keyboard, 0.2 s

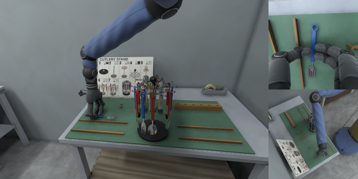R -246 491 657, -2 99 -10, 21 10 97, 6, tips 0 -15 158, 15 14 159, -15 14 160. Base. Camera 504, -2 44 90, 100 5 0

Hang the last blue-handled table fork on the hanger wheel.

> r5 x6
